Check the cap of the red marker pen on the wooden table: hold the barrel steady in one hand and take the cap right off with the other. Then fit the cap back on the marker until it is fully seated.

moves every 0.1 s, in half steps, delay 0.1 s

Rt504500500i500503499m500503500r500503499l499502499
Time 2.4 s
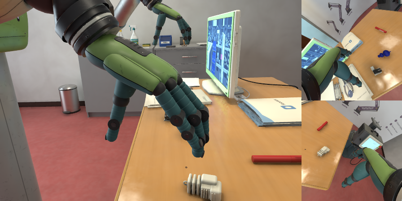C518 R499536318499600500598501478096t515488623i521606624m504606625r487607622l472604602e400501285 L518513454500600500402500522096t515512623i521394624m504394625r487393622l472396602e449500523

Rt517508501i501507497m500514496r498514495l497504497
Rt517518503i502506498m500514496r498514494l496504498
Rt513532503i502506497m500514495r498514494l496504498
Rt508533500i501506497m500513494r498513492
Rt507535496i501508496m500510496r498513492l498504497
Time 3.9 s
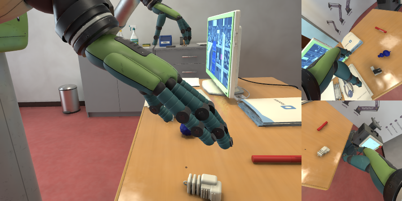C518 R500536319499600500598501478056t560563605i524627613m504640614r484636606l463619590e401502285 L518513454500600500402500522096t515512623i521394624m504394625r487393622l472396602e449500523

R535528548500496496500t517503488l499504496
R548538561500496494500t516504487l498503496
R553542569500496494500t513505486i500501499l498503496
R555544574498496494500t510505487l499503496
R557544574498496494500t506504490
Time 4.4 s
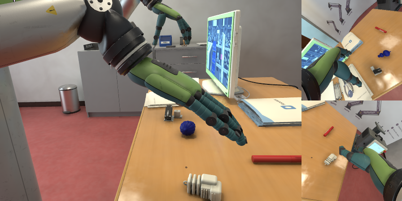C518 R514548338504600499598496483049t585570583i524627613m504639614r484636606l462622586e413510298 L518513454500600500402500522096t515512623i521394624m504394625r487393622l472396602e449500523

R555542573500496494500i500503498l499503496
R555544573500496494500l499503496
R555544573499494492500l499503496e544514561
R555544573499494492500i500500499e544510563
R555542573499496492500l500501499e543508569
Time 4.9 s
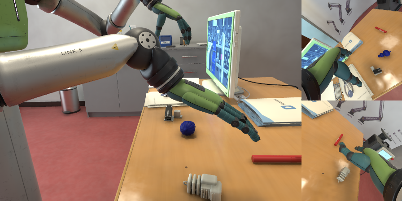C518 R530560358509600499599491488048t586571579i524629612m504639614r484636606l461626582e426515316 L518513454500600500402500522096t515512623i521394624m504394625r487393622l472396602e449500523

R557546574500496494500
R557546568500496494500i501503498
R556550554500496494500
R557556538
R549554521500500496500i500501500
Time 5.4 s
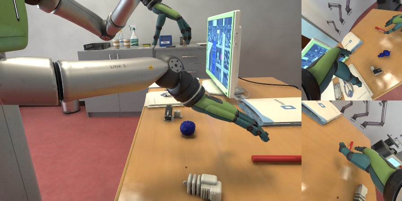C518 R545574373513599499599487491049t586571579i525630611m504639614r484636606l461625582e438514338 L518513454500600500402500522096t515512623i521394624m504394625r487393622l472396602e449500523

R536546506
R524530496500500498500
hold
hold
hold
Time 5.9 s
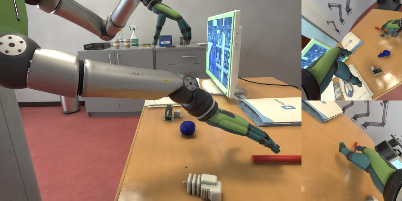C518 R549579373514599499599486491048t586571579i524629611m504639614r484636606l461625582e442511346 L518513454500600500402500522096t515512623i521394624m504394625r487393622l472396602e449500523

R500502500
R496512502
R494522504
R494530504e503498510
R494528502e507494508
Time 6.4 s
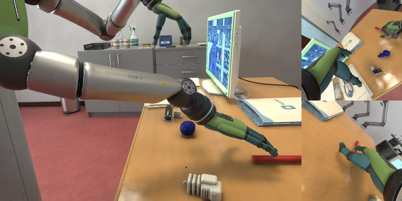C518 R548584373514599499599486491048t586571579i524629611m504640614r484636606l461625582e442511348 L518513454500600500402500522096t515512623i521394624m504394625r487393622l472396602e449500523

R486520501e495504492
R472514502500500504500m501499501
R458510501500498506500m502495503
R448502503501496508500m504492505
R444498500501496508500i498498502m504491506
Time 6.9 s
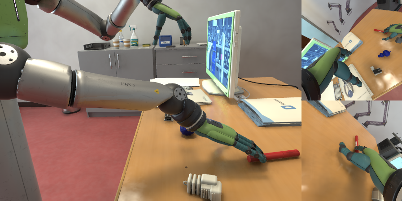C518 R540585374512599499599488492049t586571579i526630610m503641613r484636606l461625582e436516340 L518513454500600500402500522096t515512623i521394624m504394625r487393622l472396602e449500523

R444500502501496508500i497497502m505490507
R442500502501496510500i495497502m505490507
R442500502501496510500i494498502
R442502500501496510500i492499500m505492505
R442502502501496510500i492500500m505495504
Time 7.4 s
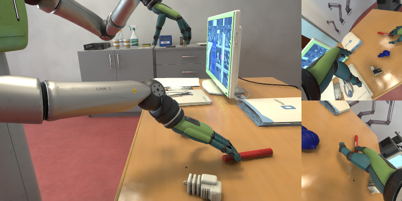C518 R524583375507600500600493496046t586571579i524626613m504637615r484636606l461625582e427521329 L518513454500600500402500522096t515512623i521394624m504394625r487393622l472396602e449500523

R442502502499496512500i492502497m505497502
R442504500499496512500i493505495m506498501
R442502502501496510500i494505495m507497501
R440502502501496510500i497504497
R440500502501496512500i500501500m506495503
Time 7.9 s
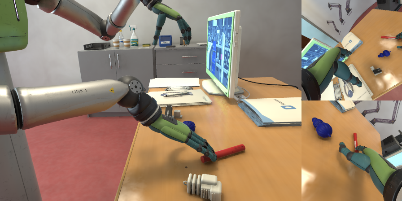C518 R510583375501600500600499499051t586571579i520633607m506641612r484636606l461625582e419524321 L518513454500600500402500522096t515512623i521394624m504394625r487393622l472396602e449500523

R442500502501496512500i504495505m503493505
R444500502499496510500i507491507m500491506
R440502500499496510500m496490507
R440502502501496512500m493491506
R446498500501496510500i500496503m493495503
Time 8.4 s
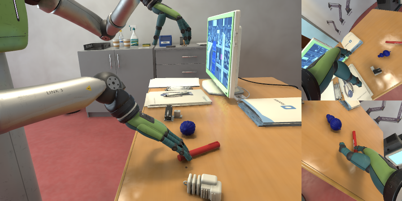C518 R495581376495600500600505503046t586571579i529628612m503635617r484636606l461625582e411526315 L518513454500600500402500522096t515512623i521394624m504394625r487393622l472396602e449500523

R466476500499500508500m496501500
R488450499498506504500m500509494
R504444500500520500500m504508495e514492501
R510452497500532498500
R514460497498536496500
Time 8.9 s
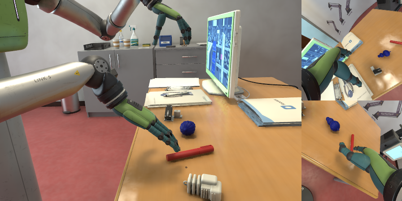C518 R491571376493600501599507489047t586571579i528626614m502640614r484636606l461625582e412525315 L518513454500600500402500522096t515512623i521394624m504394625r487393622l472396602e449500523

R514464497498536496500m502500500
R514464497500536496500
R514462495498536496500
R512462497498536496500
R512464497498536496500
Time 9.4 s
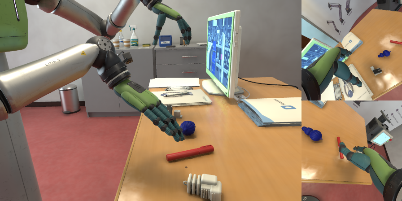C518 R495560375498600501590502456047t586571579i528626614m504640614r484636606l461625582e416527323 L518513454500600500402500522096t515512623i521394624m504394625r487393622l472396602e449500523

R510472497498530498500
R510480499498522498500
R506490500500510498500
Re506496498
hold
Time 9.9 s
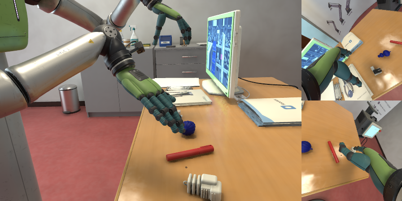C518 R497555375500600500581500441047t586571579i528626614m504640614r484636606l461625582e420527328 L518513454500600500402500522096t515512623i521394624m504394625r487393622l472396602e449500523

R500500500
Rt499500500
Rt500492507i499497502m500498501r500499501
Rt496469525i498491506m501490506r500475513l501493508
Rt476445539i497485508m501478509r503431509l507461522
Rt442431537i497484508m502473510r505409474l515425508
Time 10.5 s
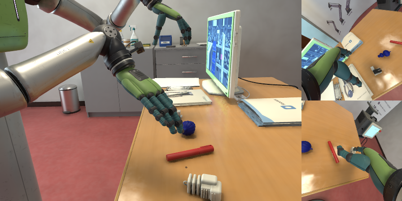C518 R497555375500600500581500441072t576532611i526614620m505624621r486589621l466603600e420526327 L518513454500600500402500522096t515512623i521394624m504394625r487393622l472396602e449500523

Rt437449522i497488505m501479506r505431449l516423473
Rt454467505m501487503r502471452l506452459
Rt481485498r501496477
Rt490493498m500497500r501500493l504500488
Rl502500495
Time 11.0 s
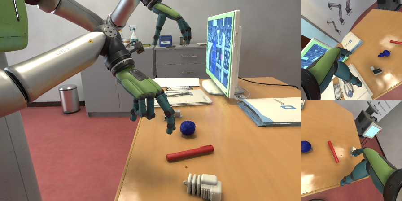C518 R497555375500600500581500441096t519488623i523605624m506607626r490540567l478539563e420526327 L518513454500600500402500522096t515512623i521394624m504394625r487393622l472396602e449500523

hold
Lr500502500
Li501500500m501500500r500520501l501508504
Li502500500r501552487l503537506
Lm502500500r502563458l507561486
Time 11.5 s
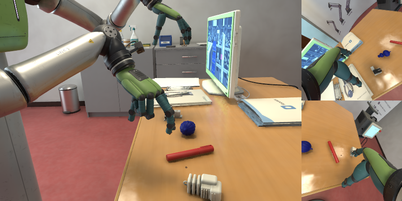C518 R497555375500600500581500441096t515488623i523605624m506606625r490540566l479539560e420526327 L518513454500600500402500522096t515512623i522395624m505394625r488416622l473407607e449500523

Lr502545447l506556457
Li501500500r502516458l505528452
Ll501504471
Ll500499493
Lr500500498l500500498
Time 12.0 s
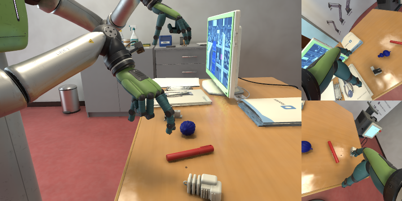C518 R497555375500600500581500441096t515488623i523605624m506606625r490540566l479539560e420526327 L518513454500600500402500522096t515512623i524395624m506394625r490460567l479461562e449500523

Ll500500498
R502500502500504500500t500509501i500490501m500495500 Lt500495501i500508501m500505500
R510500503500512500500t500515501i500485501m500489500 L500500500498498502500t500490501i500514501m500511500
R518502505500520500500t500515501i500485501m500488500 L500500500496494506500t500489501i500514501m500512500
R526504506498528500500t500513500i500487500m500488500 L502500500497492508500t500487500i500511500m500512500
R531504508500532500500t500513500i500487500m500488500 L502500500497492508500t500488500i500511500m500512500
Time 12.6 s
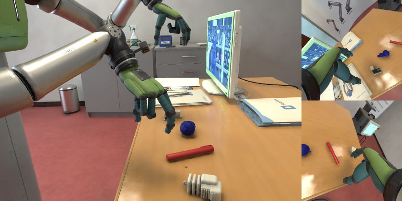C518 R501556376500600500572500430072t515504624i523588625m506594625r490540566l479539560e423526334 L518513454496600498402497518077t515500624i524410626m506406625r490460566l479461560e450500522

R533504508500532500500t500514500i500488500m500488500 L502500502497490508500t500487500i500511500m500512500
R533506508500532500500t500513500i500489500m500488500 L502500502497490508500t500487500i500510500m500512500
R533508510500534500500t500504500i500495500m500488500 L500500500495490508500t500495500i500505500m500505500
R533512510500532500500t500502500i500496500m500495500e533478546 L500500500495492508500t500497500i500503500m500505500
R533518510500532500500t500502500m500495500e539470538 L502500500497492508500t500501500m500501500
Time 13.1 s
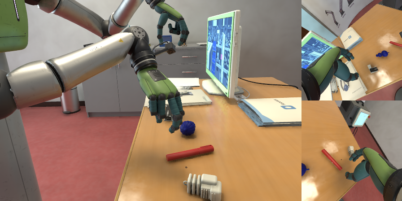C518 R510558378500600500546500411043t515518624i523574625m506576625r490540566l479539560e431523348 L518513454489599493401489510050t515486624i524422626m506420625r490460566l479461560e451500520

R533530508500530500500t500505499i500497499m500498499l500500499e538466534 L502500502497490508500t500495499i500504499m500503499r500500499l500500499
R529548508500524500500t500501500i501500500m500498500l500500499e532468528 L500500502495490508500t500499500i500501500m500502500r500499500
R522556507500514500500t500503500i500499500m500498500e525474520 L500500502496492506500t500497500i500501500r500499500
R514550503t501509499i500495500m500495499r500501498l500500498e517480513 L502500500498494506500t500500501i500498500r500500501l501500500
R506536502500502500500t500500501i500501500m500499500r500501500l500500501e508490505 L502500500498496504500t500499500
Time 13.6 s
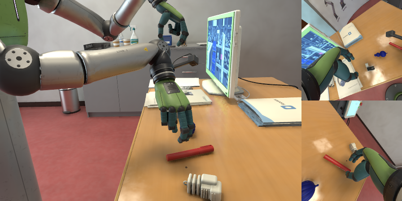C518 R516569380499600500529500404037t515521624i524573625m506574625r490540566l479539559e439515355 L518513454483598489401483502045t515484624i524424625m506423625r490459566l478461559e453500518

R502516502t500498500i500502500e504496502
hold
hold
Rt500499500
R502508498
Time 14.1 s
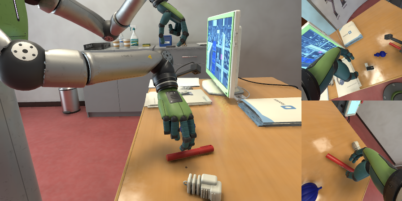C518 R517572380500600500529500404037t515521624i524573625m506573625r490541566l478539560e440514355 L518513454482598488402482501045t515483624i524423625m506423625r490460566l479461559e453500518

R504522498e506492502
R506532498e510488501
R504538498e508490505
R502536500e507492508
R500524500e504494504
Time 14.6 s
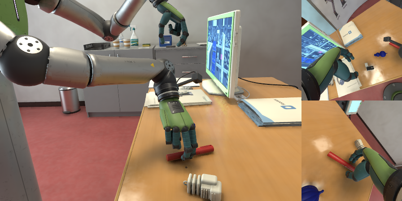C518 R518581379500600500529500404038t515520624i524573625m506573625r490541566l478539560e442512357 L518513454482598488402482501045t515483624i524423625m506423625r490460566l479461559e453500518

R500512500e502496502
R498508500500500500500
hold
Ri500500501m500501501
L500500500
Rt501505500i500496500m500496500
R500502500t501510500i500491500m500490500
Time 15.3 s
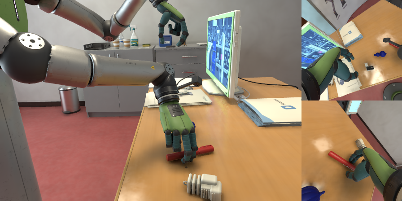C518 R518581379500600500529499404037t515521624i523573626m506572625r490541566l478539560e442511357 L518513454482598488402482501045t515483624i524423625m506423625r490460566l479461559e453500518

R498500500t500512500i500488500m500488500e504494496
Rt500511500i500488500m500488500
Ri500494500m500495500
Rt500499500i500499500m500499500
Rt501506498i499497499m500497498r500500499l501500499
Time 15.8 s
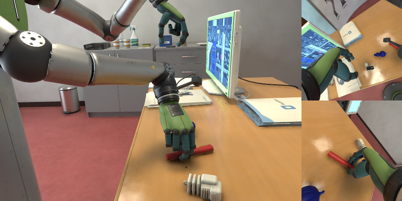C518 R518581379500600500529500404016t515530625i524562626m506561626r490541566l478539560e443510356 L518513454482598488402482501045t515483624i524423625m506423625r490460566l479461559e453500518

Rt501514495i499493497m500493496r500500497l501500497
Rt502519493i499491496m500491495
Rr500500497l501500497
Rt502518494i499490497m499490496r500500497l501500497
R500490500500500498500 L502502494498498502500t500499500m500501500
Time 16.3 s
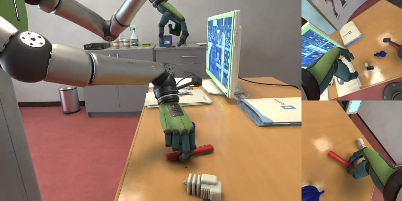C518 R518581379500600500529500404013t515532624i524560625m506560625r490540562l480539555e443510356 L518513454482598488402482501045t515483624i524423625m506423625r490460566l479461559e453500518

R500470500500498494500r500500497l500500498e506490472 L507506482497492508500t500494499i500502500m500503499r500500499l500500499
R500452498497492490500r500500497l500500498e509484451 L514510467493486515500t500499500i500500501m500501500r499500500l500500501
R498440496497486482500e502490438 L519514455489480519500t500495500i500503500m500502500r500500499l500500499
R496440494496484476500i498491497m500491496r499501497l500501498 L521518449489476521500t500502501i500501500m500499501r500500501l500500501
R495450490494484474500 L522520444489476523500
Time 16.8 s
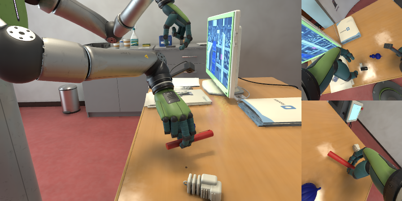C518 R518568379514599498537493407013t515532624i524560625m506560625r491540558l479539553e443508343 L522516444471593477406468489039t515479624i524425625m506425625r490460566l479461559e460503507

R495462490494482474500 L522518444489476523500
R495470492496482474500 L522518446489476521500e527496452
R495474490496482472500r500501499l500501499 L522518446489474521500e525488460
R495478490494482472500 L522518446487474523500r500500499e523492454
R495480490494482474500e479506459 L520520447487476523500
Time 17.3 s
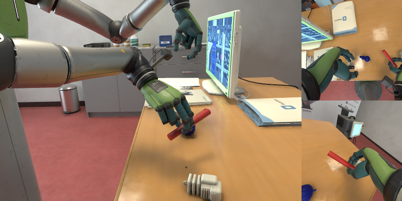C518 R518559376541591498549476416013t515532624i524560625m507560625r490542556l478541551e439509329 L528521427458580457422444472042t515481625i524425625m506425626r490460566l479461560e467502492

R497480490496482474500 L520520447489476521500
R497482490496482472500r500501499l500501500 L520518447489476521500
R497482490494482472500 L520520447487476521500
R495482490494482474500 L518520447487474521500
R495482488496482472500 L518520445489474523500
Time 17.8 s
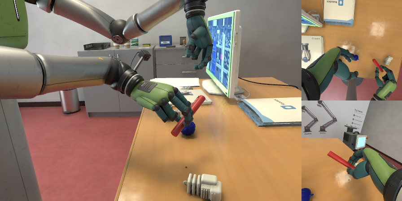C518 R517553373562578503555459427013t515532624i524560625m507560625r490543556l478542551e433509318 L533526411455565439444426463042t515481625i524425625m506425626r490460566l479461560e471502477

R497484488496482474500 L512526441489476523500
R497488492497486480500e490490475 L498534434489478521500
R498492496497492486500 L488536439491480517500e496510472
L483532451495486510500e495510490
R500500500 L484524469496492506500
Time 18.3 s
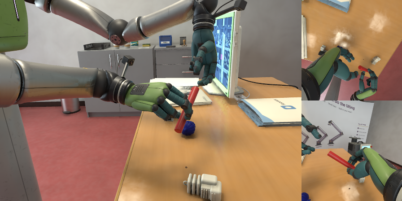C518 R517550372572569507555450433013t515532624i524560625m507560625r490543556l478542551e430508313 L532533396457553427463416461042t515481625i524425625m506425626r490460566l479461560e472503466

hold
L498502498
hold
hold
Rt502522492i498489496m499489495 L495506492t500499500i500501500m500501500
Rt503527489i497487495m499487494 L489514485502498498500t500493499i500503500m500504499l500500499e498504504
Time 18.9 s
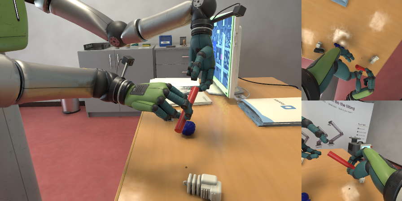C518 R517550372572569507555450433013t515532624i524560625m507560625r490543556l478542551e430508313 L531535394458552426464415461042t515481625i524425625m506425626r490460566l479461560e471504465

Rt503528489i497486495 L484520475t500497500i500502500m500503500l500500499e498502506
Rm499486494 L484520473t500495499i500502500m500503499
L484520471t501488498i500506499m500506499r500500498l500500498
L484520473t500498500i500501500m500502500r500500501l501500500
Rt502525490i498487495m498487494 L489516479t499503500m500500501r500500501
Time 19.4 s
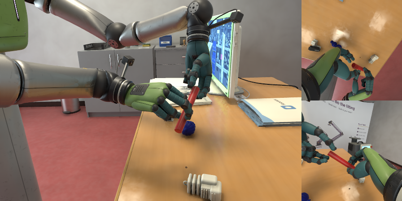C518 R517550372572569507555450433012t515533624i523560625m507560625r490543556l478542551e430508313 L527540387459553426464416460027t516472623i524430625m506430625r490460565l478461558e469506464

Rt502524490m498488494 L491512485t499507501
Rt502523492i499488496 Ll500500501
Rt502522492m500489495
Rm500489495
Rt502522492i498489496
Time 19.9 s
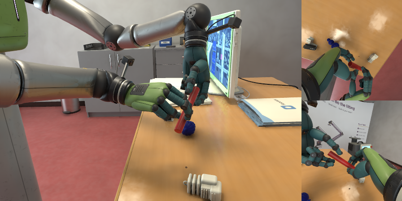C518 R517550372572569507555450433012t515532624i524560625m507560625r490543556l478542551e430508313 L525542384459553426464416460033t515477624i524429625m506429626r490460566l479461560e469507463

Rt502521492i498490496 L500500498
Rt502520493 L502498496
Rm499490496 L502496496
Rt502521492m499489495 L502496498
hold
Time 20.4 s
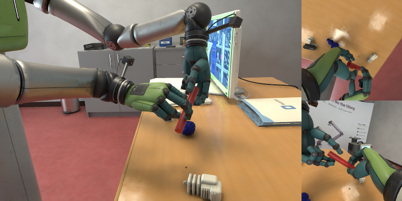C518 R517550372572569507555450433012t515532624i524560625m507560625r490543556l478542551e430508313 L526542384459553426464416460034t515477624i524429625m506429626r490460566l479461560e469506462

hold
hold
Rt502523491i498489496m499488494 Lt501489500i498506500m498508500
hold
Li498506501m498508500
Li499506500m500506499
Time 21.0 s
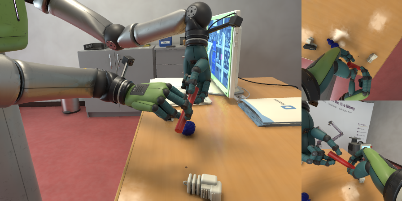C518 R517550372572569507555450433012t515533624i524560625m506560625r490543556l478542551e430508313 L526542384459553426464416460016t516467624i521434626m504437626r490460566l479461560e469506462

Li499506500
hold
Lt500498500
Lt500497500i500504499m500503500
Lt500495500i500505499
Lt500494499i501507498m499503499
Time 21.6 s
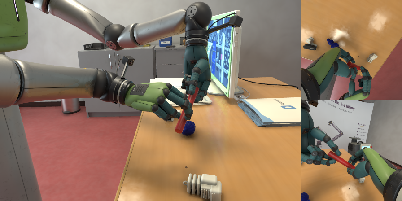C518 R517550372572569507555450433012t515533624i524560625m506560625r490543556l478542551e430508313 L526542384459553426464416460012t516467625i521440626m504441626r490460566l479461560e469506462

hold
Lt500492497i500507498m500502498
Lt500487497i499507500m501507499
Lt500481495i498506499
Lt500480495i498506499m501507500
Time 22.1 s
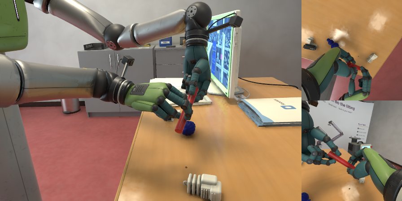C518 R517550372572569507555450433012t515533624i524560625m506560625r490543556l478542551e430508313 L526542384459553426464416460009t516465625i521441627m503441627r490460566l479461560e469506462

Lt499478494i498510498m501508500
Lt499476492i499510497m501509498
Lt499475490i499512496
L498500498
Rt504523491m499487494
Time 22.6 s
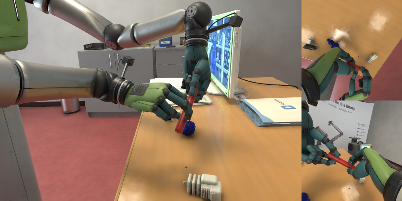C518 R517550372572569507555450433012t514533624i524560625m506560625r490543556l478542551e430508313 L526541384459553426464416460008t515462625i521439627m503438630r490460566l479461560e469506462

hold
hold
Lt501478489
Lt501477489
hold
hold
hold
Rt505523491
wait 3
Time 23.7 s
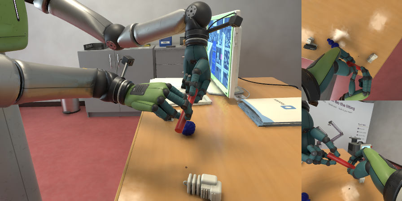C518 R517550372572569507555450433012t514533624i524560625m506560625r490543556l478542551e430508313 L525541384459553426464416460008t515461624i521439627m503438630r490460566l479461560e469506462

L500498502
L502498506
L505496508
L505494508
L505494508
L505496508
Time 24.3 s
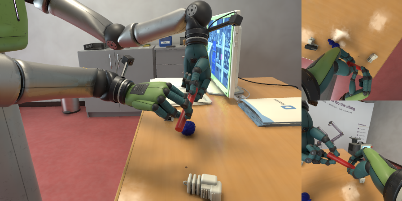C518 R517550372572569507555450433012t515533624i524560625m507560625r490543556l478542551e431508313 L526541385458553426464416460008t516462624i521439627m503438630r490460566l479461560e469506463

L505496508
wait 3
L504498506
L505496508
L507496510
L507496510
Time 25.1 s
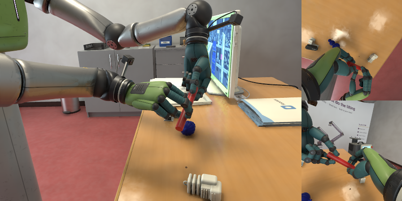C518 R517550373572569508555450434012t516533624i524560625m507560625r490543556l478542551e431508313 L526540385458553426464416460008t516461624i521439627m503438630r490460566l479461560e469506463

hold
L505496508
hold
hold
L505496508
L507494510
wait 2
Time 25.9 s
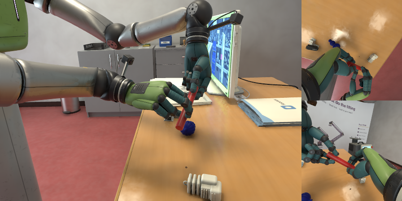C518 R518550373572569508555450434012t517533624i524560625m507560625r490543556l478542551e431508313 L526540386458553426464416460008t516461624i521439627m503438630r490460566l479461560e470506463

hold
L505496510
L507496512
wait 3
L507494510
Rt500523491m499486493 L507494512
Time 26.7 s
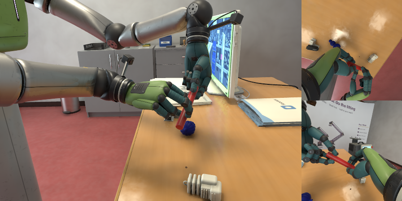C518 R518549373572569508555450434012t518532624i524560625m507560625r490543556l478542551e431508313 L527540386458553426464416460008t516461624i521439627m503438630r490460566l479461560e470506464

hold
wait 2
L507494510
L507494512
L507494512
hold
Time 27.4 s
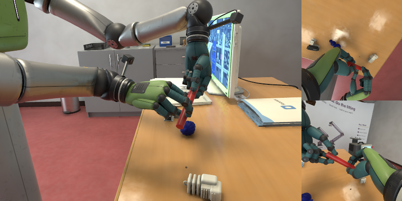C518 R518549373572569508555450434012t518532624i524559625m507560625r490543556l478542551e431508313 L527539387458552426464415461008t516461624i521439627m503437630r490460566l479461560e470506464

hold
L507494512
Rt498523491i498490497
L505496510
hold
L500500500
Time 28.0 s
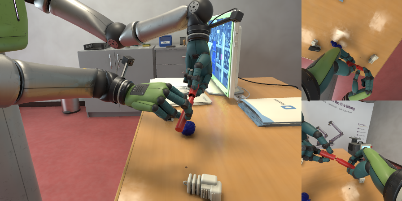C518 R517550372572569507555450433012t516533624i524559625m507560625r490543556l478542551e430508313 L528538389459553426464416460007t515459623i521439627m503436631r490460566l479461560e470505465

hold
Rt500522492i499491497 L502498500
L505494510
L509488519
L516480531
Rt500521492i498492497m498487494 L521476539
